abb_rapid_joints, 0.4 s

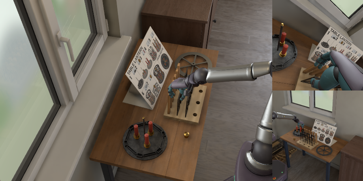R joints 89 40 69 105 -54 29 20, 498 -266 226, 0 0 -100, 96 -27 0, 36, tips 15 21 124, 24 73 126, 6 73 125, -10 40 66, -21 39 60. Torso joints 594. Base. Camera 315 852 1631, 22 -60 -77, -96 -28 -5
MoveAbsJ [88.7,39.7,69.5,105.0,-54.3,29.4,20.2], vmax, fine, tool0;
g_MoveTo 36.4;
Set_thumb [15.0,21.2,124.3];
Set_index [23.9,72.7,125.7];
Set_middle [6.4,72.7,125.5];
Set_ring [-9.8,40.5,65.6];
Set_little [-21.3,38.8,59.5];
Set_torso [594.4];
Set_base [0.0,0.0,0.0];

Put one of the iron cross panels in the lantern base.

MoveAbsJ [101.7,57.1,78.4,102.1,-52.2,36.9,-10.4], vmax, fine, tool0;
Set_thumb [14.6,20.8,124.2];
Set_index [24.0,73.4,125.2];
Set_middle [6.3,73.3,125.6];
Set_ring [-9.8,40.5,65.4];
Set_little [-20.6,39.0,58.9];
Set_base [-0.1,0.1,0.0];
